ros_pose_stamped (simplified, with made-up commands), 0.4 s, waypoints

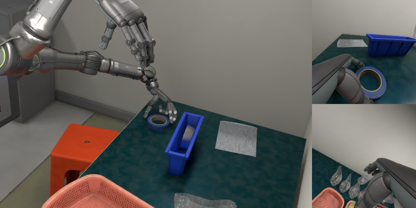R 705 21 736, 0 0 -100, 100 0 0, 114, tips 18 -13 147, 25 124 148, 5 125 149, -15 125 145, -33 123 122. L 442 797 23, 17 -62 -77, -96 -27 0, 114, tips 18 13 146, 28 -124 148, 7 -125 149, -12 -48 78, -25 -47 71. Camera 1217 -812 1170, -38 77 -51, 87 49 8
right_pose: {position: {x: 0.7051, y: 0.0207, z: 0.7359}, orientation: {x: 0.707, y: 0.707, z: -0.001, w: 0.000}}
right_gripper: {position: 0.1142}
right_thumb: {thumb_x: 0.0177, thumb_y: -0.0126, thumb_z: 0.1470}
right_index: {index_x: 0.0251, index_y: 0.1241, index_z: 0.1484}
right_middle: {middle_x: 0.0047, middle_y: 0.1246, middle_z: 0.1491}
right_ring: {ring_x: -0.0149, ring_y: 0.1251, ring_z: 0.1447}
right_little: {little_x: -0.0334, little_y: 0.1229, little_z: 0.1224}
left_pose: {position: {x: 0.4421, y: 0.7974, z: 0.0231}, orientation: {x: 0.750, y: -0.567, z: 0.271, w: 0.207}}
left_gripper: {position: 0.1142}
left_thumb: {thumb_x: 0.0179, thumb_y: 0.0133, thumb_z: 0.1465}
left_index: {index_x: 0.0279, index_y: -0.1244, index_z: 0.1484}
left_middle: {middle_x: 0.0074, middle_y: -0.1249, middle_z: 0.1489}
left_ring: {ring_x: -0.0118, ring_y: -0.0478, ring_z: 0.0783}
left_little: {little_x: -0.0253, little_y: -0.0466, little_z: 0.0708}

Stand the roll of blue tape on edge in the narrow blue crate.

right_pose: {position: {x: 0.7061, y: 0.0210, z: 0.7352}, orientation: {x: 0.707, y: 0.707, z: -0.001, w: 0.000}}
left_pose: {position: {x: 0.4429, y: 0.7944, z: 0.0226}, orientation: {x: 0.750, y: -0.566, z: 0.272, w: 0.208}}
left_gripper: {position: 0.1091}
left_thumb: {thumb_x: 0.0179, thumb_y: 0.0043, thumb_z: 0.1485}
left_index: {index_x: 0.0279, index_y: -0.1184, index_z: 0.1494}
left_middle: {middle_x: 0.0075, middle_y: -0.1208, middle_z: 0.1489}
left_ring: {ring_x: -0.0118, ring_y: -0.0476, ring_z: 0.0782}
left_little: {little_x: -0.0250, little_y: -0.0466, little_z: 0.0707}
